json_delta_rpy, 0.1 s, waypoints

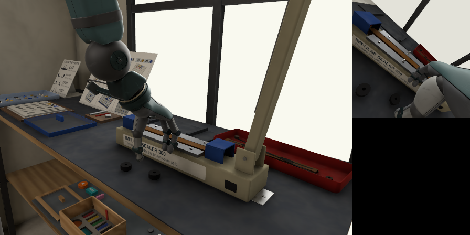R 32 -449 73, 0 0 -100, -10 -100 0, 64, tips 16 6 124, 24 85 125, 7 85 126. Base. Camera -355 -83 310, 64 -72 -28, -74 -67 3

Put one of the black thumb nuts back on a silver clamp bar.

{"arm": {"position": {"x": 0.0, "y": -0.2, "z": -17.3}, "rotation": {"roll": -0.1, "pitch": 0.2, "yaw": -0.1}, "grip": 0.43, "thumb": {"thumb_x": 0.0, "thumb_y": 13.5, "thumb_z": 0.2}, "index": {"index_x": 0.0, "index_y": -8.9, "index_z": 0.3}, "middle": {"middle_x": 0.0, "middle_y": -8.3, "middle_z": 0.0}}, "base": {"forward": 0.2, "left": 0.0, "turn_left": 0.0}}
